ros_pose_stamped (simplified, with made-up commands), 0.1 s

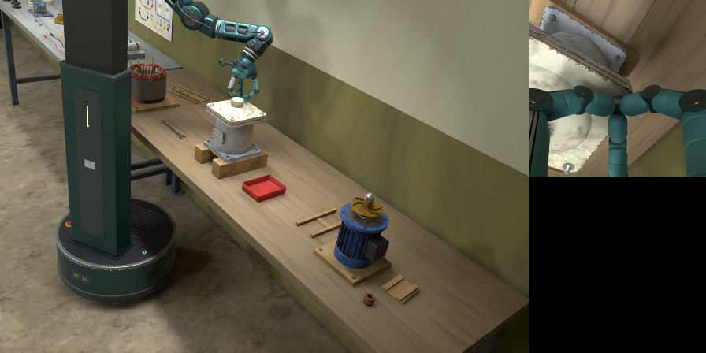R 99 -483 229, -1 0 -100, 88 -48 0, 8, tips 0 -12 136, 10 6 136, -11 6 136. Base. Camera -1612 -1150 986, 82 25 -51, 37 -92 13
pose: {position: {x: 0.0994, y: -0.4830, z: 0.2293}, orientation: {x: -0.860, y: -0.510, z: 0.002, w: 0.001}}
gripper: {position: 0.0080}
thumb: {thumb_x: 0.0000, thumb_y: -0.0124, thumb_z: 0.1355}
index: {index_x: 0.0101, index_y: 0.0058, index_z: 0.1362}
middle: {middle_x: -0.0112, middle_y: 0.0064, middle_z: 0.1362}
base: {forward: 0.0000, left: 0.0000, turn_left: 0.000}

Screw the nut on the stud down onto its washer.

pose: {position: {x: 0.0993, y: -0.4832, z: 0.2292}, orientation: {x: -0.825, y: -0.566, z: 0.002, w: 0.001}}
gripper: {position: 0.0093}
thumb: {thumb_x: 0.0000, thumb_y: -0.0139, thumb_z: 0.1355}
index: {index_x: 0.0111, index_y: 0.0063, index_z: 0.1362}
middle: {middle_x: -0.0122, middle_y: 0.0070, middle_z: 0.1362}
